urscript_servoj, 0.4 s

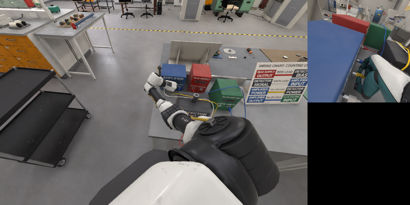R joints 33 19 48 -33 -95 134, 453 -552 905, 16 -38 -91, -74 -66 14, 1, tips 16 34 106, 19 56 109, 7 45 63, -10 43 55, -22 42 51. Torso joints 441. Base. Head -38 52. Camera 49 -49 1537, 48 -38 -79, -62 -79 0
servoj([0.5682, 0.3230, 0.8463, -0.5768, -1.6496, 2.3361])
rq_move(252)
set_thumb([0.016, 0.034, 0.106])
set_index([0.019, 0.056, 0.109])
set_middle([0.007, 0.045, 0.063])
set_ring([-0.010, 0.043, 0.055])
set_little([-0.022, 0.042, 0.051])
set_torso([0.441])
set_base([0.000, 0.000, 0.0000])
set_head([-0.6649, 0.9075])

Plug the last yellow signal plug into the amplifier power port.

servoj([0.6011, 0.3265, 0.7945, -0.5818, -1.6221, 2.3397])
rq_move(255)
set_thumb([0.020, 0.053, 0.096])
set_index([0.022, 0.038, 0.096])
set_ring([-0.010, 0.043, 0.056])
set_little([-0.021, 0.041, 0.051])
set_base([0.000, 0.000, 0.0004])
